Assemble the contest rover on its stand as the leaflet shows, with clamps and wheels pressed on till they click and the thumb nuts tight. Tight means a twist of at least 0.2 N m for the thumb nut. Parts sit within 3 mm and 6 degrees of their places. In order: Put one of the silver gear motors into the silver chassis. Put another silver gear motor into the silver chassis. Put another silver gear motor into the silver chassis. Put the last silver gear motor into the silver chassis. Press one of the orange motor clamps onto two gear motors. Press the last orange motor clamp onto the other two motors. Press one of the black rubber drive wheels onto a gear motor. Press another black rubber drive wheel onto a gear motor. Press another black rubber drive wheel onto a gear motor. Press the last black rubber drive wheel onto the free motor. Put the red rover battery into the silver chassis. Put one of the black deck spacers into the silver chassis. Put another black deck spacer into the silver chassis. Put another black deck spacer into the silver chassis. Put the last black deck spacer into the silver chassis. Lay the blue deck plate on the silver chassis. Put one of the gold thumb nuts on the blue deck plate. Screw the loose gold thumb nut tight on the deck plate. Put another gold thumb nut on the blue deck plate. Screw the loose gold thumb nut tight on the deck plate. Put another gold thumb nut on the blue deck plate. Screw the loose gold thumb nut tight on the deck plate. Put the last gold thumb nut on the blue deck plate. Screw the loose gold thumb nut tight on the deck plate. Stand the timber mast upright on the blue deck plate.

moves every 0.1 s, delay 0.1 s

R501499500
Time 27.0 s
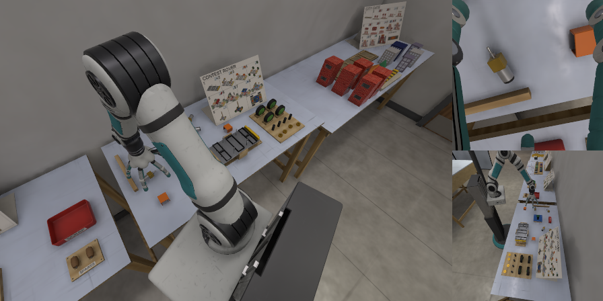C554 R415688360500600500445500416158t500410647i585472647m553573647r447573647l415472647e464545320

Ri502499499l498499499
Ri510497495l490497495
Ri519494489l481494489
Ri518494489l482494489
Ri516495489l484495489
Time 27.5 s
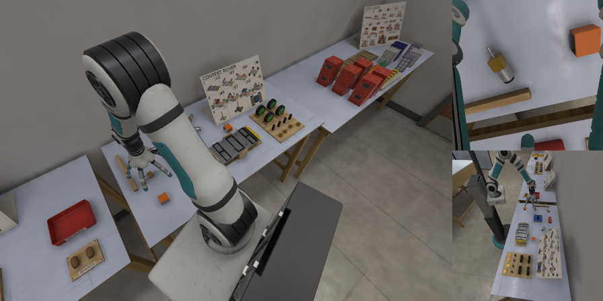C554 R415688360500600500445500416158t500410647i601467638m553573647r447573647l399467638e464545320

Ri512496491l488496491
hold
hold
hold
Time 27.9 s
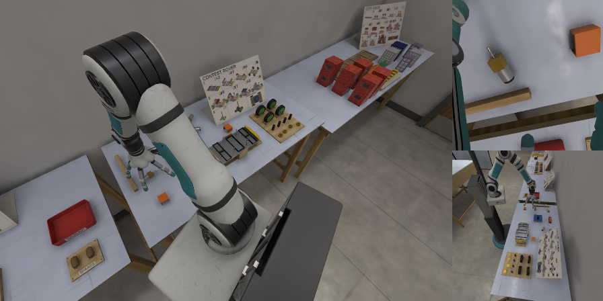C554 R415688360500600500445500416158t500410647i613463629m553573647r447573647l387463629e464545320

R501500500500501500500t500504500m498497500r502497500
R501500500500503500500t500507500m496494500r504494500
R500500501500505500500t500510500m494492500r506492500
R499501501500506500500t500510500m494492500r506492500
R499501501500507500500t500509500m494492500r506492500
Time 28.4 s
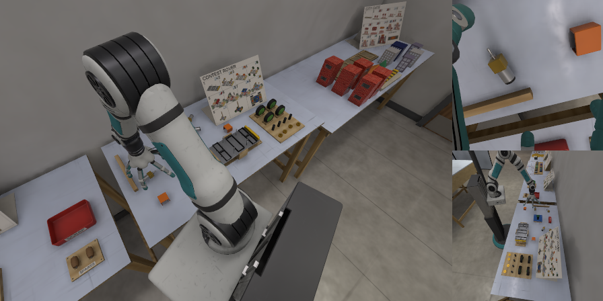C554 R415688360500600500441500420146t500419647i613463629m547565647r453565647l387463629e463545321

R499501502500508501500t500507500m494491500r506491500
R499501502500509501500t500505500m494491500r506491500
R499502502500510500500t500505500m494491500r506491500
R498502502500512500500t500506500m493491500r507491500
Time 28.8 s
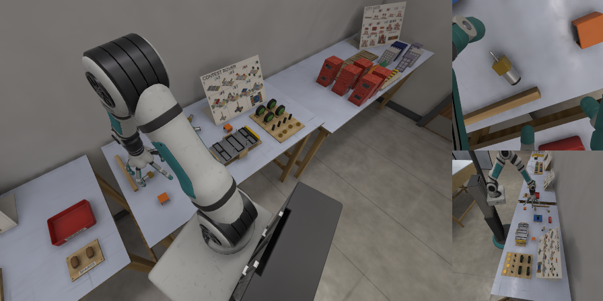C554 R414689361500600500431500428123t500428647i613463629m540555647r460555647l387463629e462546322

R497503502500513500500t500507500m493491500r507491500
R497503502500514500500t500508500m493491500r507491500
R497503503500514500500t500508500m493491500r507491500
R497502503500515500500t500508500m493491500r507491500
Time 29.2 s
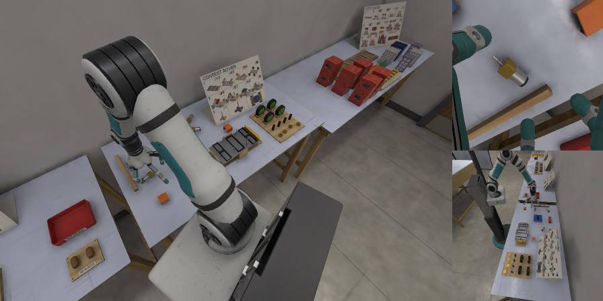C554 R412691362500600500418500443099t500437647i613463629m532544647r468544647l387463629e460548323

R497502503500515500500t500508500m493491500r507491500
R497503502500514501500t500509500m493490500r507490500
R498503502500514501500t500510500m493490500r507490500
R498503503500515500500t500510500m493490500r507490500
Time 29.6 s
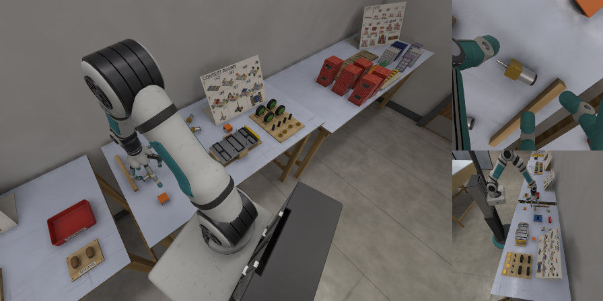C554 R410693363500600500407500463074t500448647i613463629m524533647r476533647l387463629e459549324

R497503503500515500500t500511499m496495499r504495499
R497503503500514500500t500511499m497495499r503495499
R497502503500514500500t500511500
R497502502500515500500t500508500m500499500r500499500
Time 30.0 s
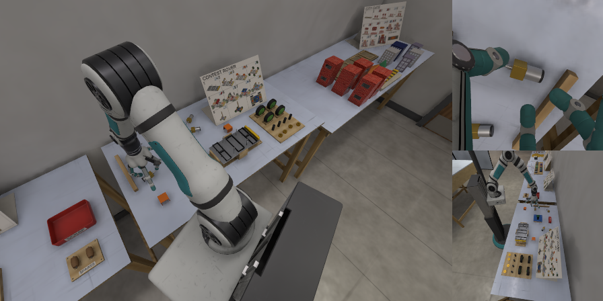C554 R409694364500600500401500485052t500461646i613463629m519526646r481526646l387463629e457551325

R497503502500515500500t500504498i499500501m496495498r504495498l501500501
R497503503500514500500t500501500i500501500m499500500r501500500l500501500
R497503503500514500500t500503501i500501500l500501500
R497503503501515501500t500506499i499500501m498497499r502497499l501500501
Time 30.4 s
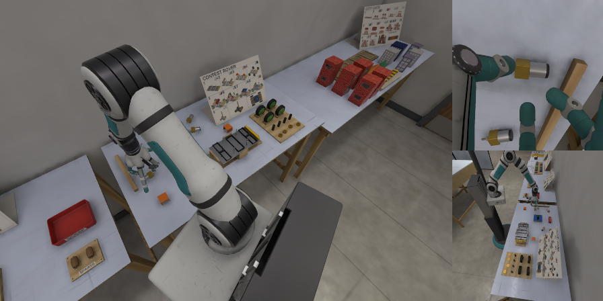C554 R407696365500600500400500507044t500467646i612464630m517523646r483523646l388464630e455553326

R497503503501515501500t500500501i502499498m501501501r499501501l498499498
R497503502500514500500t500501500
R497503502500514500500t500499501i502499498l498499498
R497502503500515500500
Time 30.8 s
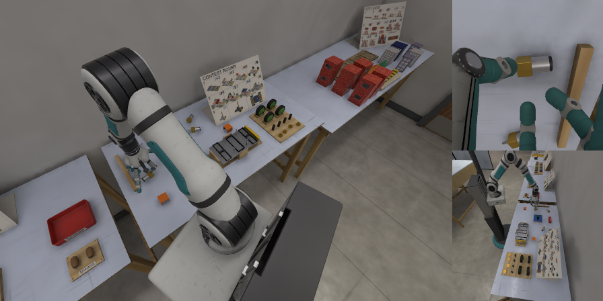C554 R405698367500600500404500529044t500470647i612464630m517524646r483524646l388464630e454555327

R498502503500515500500
R498503502500514500500
R498503502500512501500
R498502502500511501500
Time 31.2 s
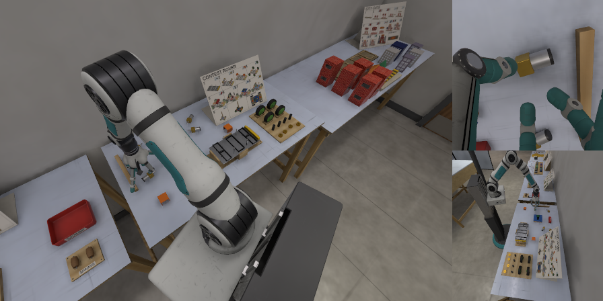C554 R404699368500600500413500550044t500470647i613463629m518524647r482524647l387463629e453556328

R498501502500511500500
R498501502500509500500
R499501502500508500500
R500501501500507500500
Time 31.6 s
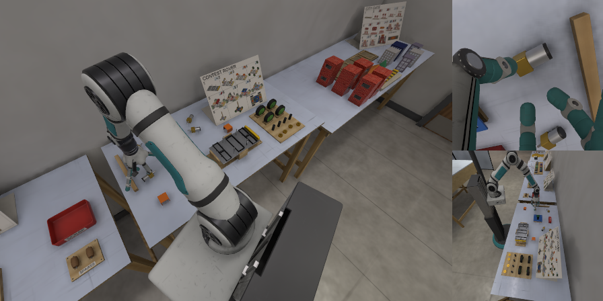C554 R402700369500600500422500562044t500470647i613463629m518524647r482524647l387463629e452557329

R500501501500505500500
R500500501500504500500
R500500500500503501500
hold
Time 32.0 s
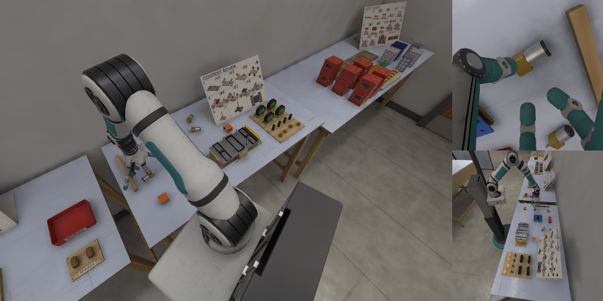C554 R402701369500600500427500568044t500470647i613463629m518524647r482524647l387463629e451558329

R501499500500501500500
hold
hold
hold
